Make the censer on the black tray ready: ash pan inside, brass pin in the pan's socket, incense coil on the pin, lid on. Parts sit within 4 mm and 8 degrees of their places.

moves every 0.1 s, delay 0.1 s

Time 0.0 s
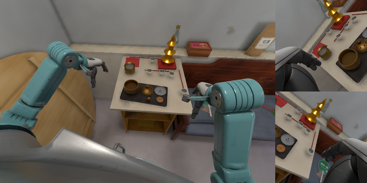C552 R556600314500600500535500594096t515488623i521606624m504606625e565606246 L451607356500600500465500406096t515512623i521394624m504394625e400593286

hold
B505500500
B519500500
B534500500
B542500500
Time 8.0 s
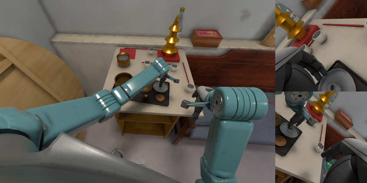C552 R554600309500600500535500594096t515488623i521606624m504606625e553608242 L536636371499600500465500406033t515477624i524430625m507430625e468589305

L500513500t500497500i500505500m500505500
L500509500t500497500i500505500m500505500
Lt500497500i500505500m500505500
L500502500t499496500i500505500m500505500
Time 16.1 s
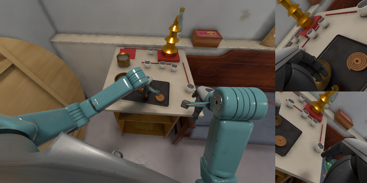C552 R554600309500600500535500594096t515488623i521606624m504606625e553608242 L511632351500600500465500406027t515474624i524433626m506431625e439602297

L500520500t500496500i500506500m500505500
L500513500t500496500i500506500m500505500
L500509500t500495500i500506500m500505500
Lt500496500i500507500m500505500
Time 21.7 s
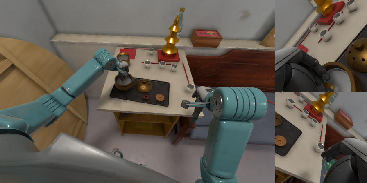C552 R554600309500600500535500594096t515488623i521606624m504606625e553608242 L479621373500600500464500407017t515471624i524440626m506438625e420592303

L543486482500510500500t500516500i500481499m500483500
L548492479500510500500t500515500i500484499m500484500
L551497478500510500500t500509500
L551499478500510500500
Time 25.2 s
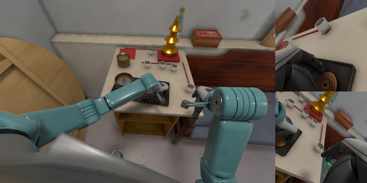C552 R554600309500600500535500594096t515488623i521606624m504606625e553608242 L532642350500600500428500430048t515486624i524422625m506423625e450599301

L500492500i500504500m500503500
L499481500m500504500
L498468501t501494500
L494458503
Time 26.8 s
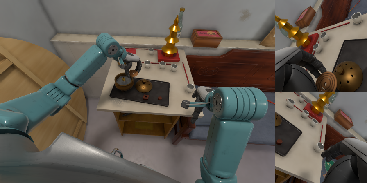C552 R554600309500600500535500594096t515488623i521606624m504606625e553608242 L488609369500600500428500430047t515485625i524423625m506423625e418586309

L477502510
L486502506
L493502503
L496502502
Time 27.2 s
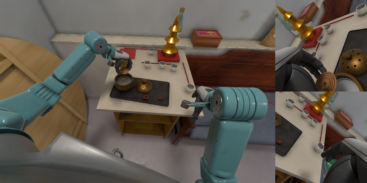C552 R554600309500600500535500594096t515488623i521606624m504606625e553608242 L479610373500600500428500430047t515485625i524423625m506423625e414585308

hold
hold
hold
L499506500500500499500
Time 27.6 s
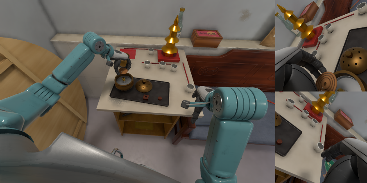C552 R554600309500600500535500594096t515488623i521606624m504606625e553608242 L478610373500600500429500430047t515485625i524423625m506423625e414585308

L499512500499500498500
L498518500499500498500
L499519501499500498500
L499517501
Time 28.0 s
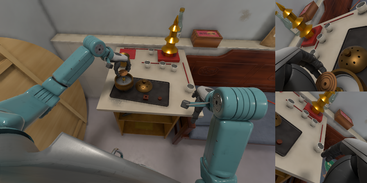C552 R554600309500600500535500594096t515488623i521606624m504606625e553608242 L478615373502600499428501430047t515485625i524423625m506423625e414587306

L500513500
L500509500
L500507500
L500506500
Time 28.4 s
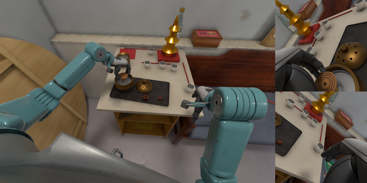C552 R554600309500600500535500594096t515488623i521606624m504606625e553608242 L478620374503600499429501430047t515485625i524423625m506423625e414588305

L501506499
L500505500
L500505500
L500506500
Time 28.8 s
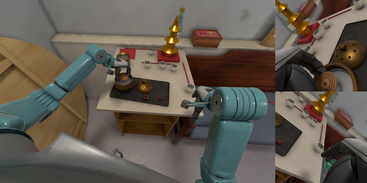C552 R554600309500600500535500594096t515488623i521606624m504606625e553608242 L478623374503600499429501430047t515485625i524423625m506423625e414589304

L500506500
hold
L500501500
hold
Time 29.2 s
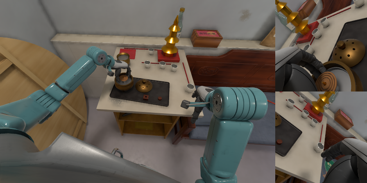C552 R554600309500600500535500594096t515488623i521606624m504606625e553608242 L478624374503600499429501430047t515485625i524423625m506423625e414589304

hold
Lt501497500i499502500m500501500
L500501500t500499500i500500501m500501500
L500500500t500501500i500499500m500499500
L500497500t500502500i500498500m500498500
L500490500t500502500i500498499m500497500
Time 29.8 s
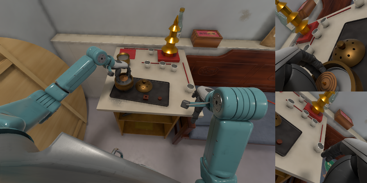C552 R554600309500600500535500594096t515488623i521606624m504606625e553608242 L478624373503600499429501430049t515486625i524422626m506422626e414589304

L502482500t500503500i500497500m500497500
L514478501t500505500i500495500m500494500
L527479501501500501500t500504500
L540486501
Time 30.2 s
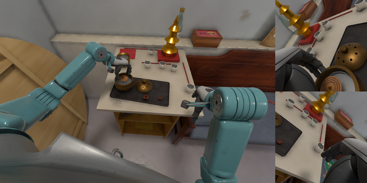C552 R554600309500600500535500594096t515488623i521606624m504606625e553608242 L482617374503600499429501430057t515490625i524417626m507417626e418588307

L546494501
L547499501500500501500
L543501501
L533503501501500501500
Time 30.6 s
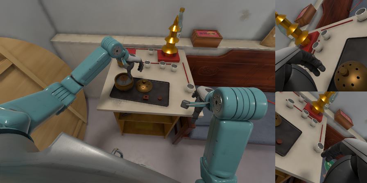C552 R554600309500600500535500594096t515488623i521606624m504606625e553608242 L500615374501600499429500430060t515491625i524416626m507415626e432587312

L523504501
L513505500
L507505500
hold
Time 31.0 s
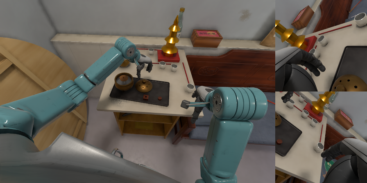C552 R554600309500600500535500594096t515488623i521606624m504606625e553608242 L509616374500600500429500430061t515491625i524416626m507415626e438587313

hold
hold
L500513500t500497500i500502500m500503500
L500525500t500492500i500508500m500509500
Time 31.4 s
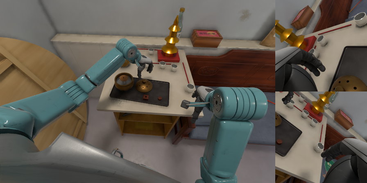C552 R554600309500600500535500594096t515488623i521606624m504606625e553608242 L509617374500600500429501430060t515491625i524416626m507415626e438588312

L500532500t500488500i500512500m500512500
L500529500t500489500i500512500m500512500
L500522500t500489500i500513500m500513500
L500514500t500490500i500513500m500513500
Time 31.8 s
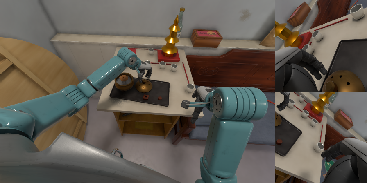C552 R554600309500600500535500594096t515488623i521606624m504606625e553608242 L509629374500600500429500430036t515480625i524429626m507428626e439591309

L500507500t500489500i500507500m500506500
Lt500495499i500505499m500505499
Lm500501499
Lt500494498i499506499m500505498
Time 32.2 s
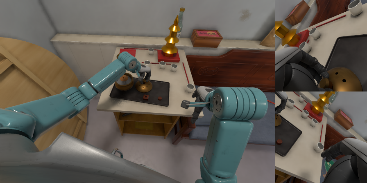C552 R554600309500600500535500594096t515488623i521606624m504606625e553608242 L509632374500600500429500430019t515471624i524438625m507437625e439592309

Lt501486496i498508498m499508497
Lt502481494i498511497m499511496
Lt502481494m499510496
Lt502481494
hold
L500496500
L500491500
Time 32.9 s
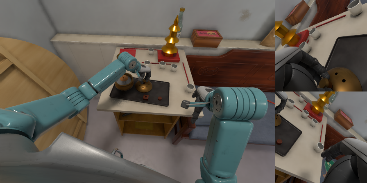C552 R554600309500600500535500594096t515488623i521606624m504606625e553608242 L509632374500600500428500430015t515470624i524440625m506439625e439592309

L500480501
L500466501
L500454500
L500448500
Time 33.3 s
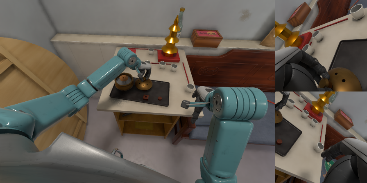C552 R554600309500600500535500594096t515488623i521606624m504606625e553608242 L509622374500600500429500430015t515470624i524440625m506439625e438588312

L491452499
L476461499
L461475499
L452489498
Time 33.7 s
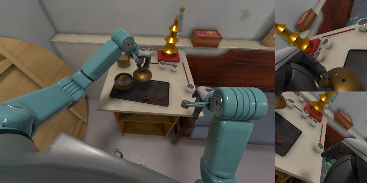C552 R554600309500600500535500594096t515488623i521606624m504606625e553608242 L502604374500600501429501430015t515470624i524440625m506439625e432584315

L450498498
L453502498
L463504499
L477507499
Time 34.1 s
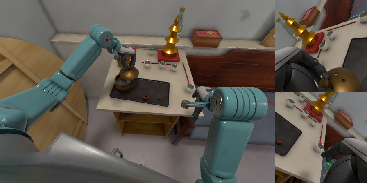C552 R554600309500600500535500594096t515488623i521606624m504606625e553608242 L483604373501600500429501430015t515470624i524440626m506439625e417584310

L489508500
L496506500
L499504500500500501500
hold
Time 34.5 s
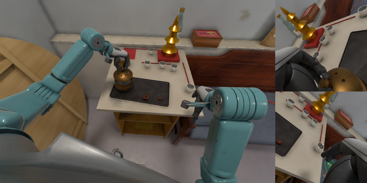C552 R554600309500600500535500594096t515488623i521606624m504606625e553608242 L478607373500600500428500430015t515470624i524440625m506439625e415585308

L500500500
hold
Li498510496
hold
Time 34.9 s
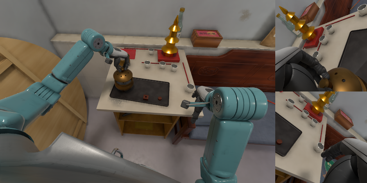C552 R554600309500600500535500594096t515488623i521606624m504606625e553608242 L478607373500600500428500430015t515470624i524440625m506439625e415585308

L500501500
L500504500
L501505500
L501505499
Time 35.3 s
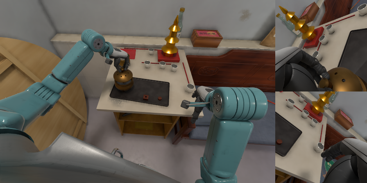C552 R554600309500600500535500594096t515488623i521606624m504606625e553608242 L478608373500600500428500430015t515470624i525441625m506439625e415585308

L501506499
L500506499
L500505500
L500505500
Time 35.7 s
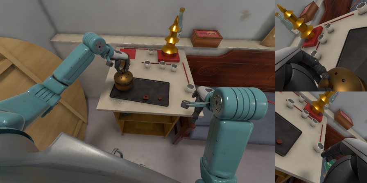C552 R554600309500600500535500594096t515488623i521606624m504606625e553608242 L478611373500600500428500430015t515470624i525441625m506439625e415586307

L500505500
L500504500
L500503500
L500504500
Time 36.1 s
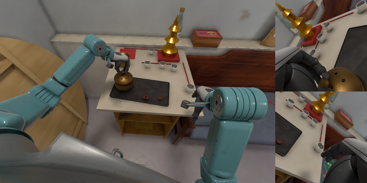C552 R554600309500600500535500594096t515488623i521606624m504606625e553608242 L478613373500600500428500430015t515470624i525441625m506439625e415587307

L500504500
L500503500
L500502499
hold
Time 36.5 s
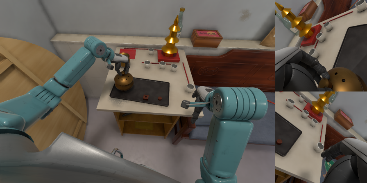C552 R554600309500600500535500594096t515488623i521606624m504606625e553608242 L478614373500600500428500430015t515470624i525441625m506439625e415587306

hold
L500500500
hold
L500501500t501490497i499505498m500505498
Lt500499500i500500501m500501500
L500501500t500501500i500499500m500499500
L500500500t500501500i500498500m500498500
L500495500t500502500m500498500
L500486500t500502500i500497500m500497500
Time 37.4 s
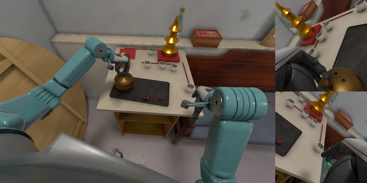C552 R554600309500600500535500594096t515488623i521606624m504606625e553608242 L478614373500600500428500430020t515472624i525438625m506437625e415587306

L498473499t500508500i500490500m500491500
L496460496t500513500i499485500m500486500
L490455490t500517500i499482500m501483500
L482458483t500512500i499486500m501487500
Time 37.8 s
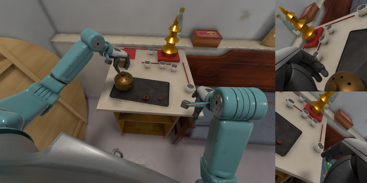C552 R554600309500600500535500594096t515488623i521606624m504606625e553608242 L477602372500600500428500430040t515482624i524427625m506426625e413582309

L480469480
L483480483
L490490490
L496496496
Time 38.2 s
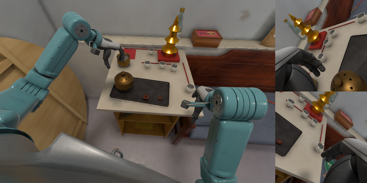C552 R554600309500600500535500594096t515488623i521606624m504606625e553608242 L470590365500600501429500430060t515491624i524416625m507416625e406579308

hold
hold
hold
hold
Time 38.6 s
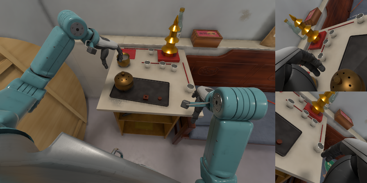C552 R554600309500600500535500594096t515488623i521606624m504606625e553608242 L469590364500600500429500430060t515491624i524416625m507416625e406579308

hold
hold
hold
hold
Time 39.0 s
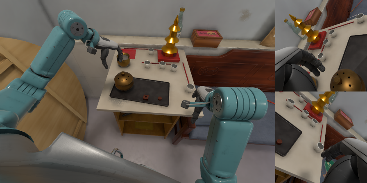C552 R554600309500600500535500594096t515488623i521606624m504606625e553608242 L469590364500600500428500430060t515491624i524416625m507416625e406579308

hold
hold
hold
hold
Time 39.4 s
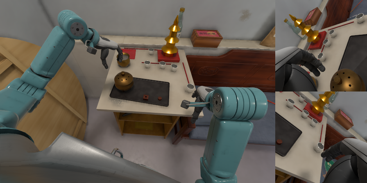C552 R554600309500600500535500594096t515488623i521606624m504606625e553608242 L469590364500600500428500430060t515491624i524416625m507416625e406579308

done
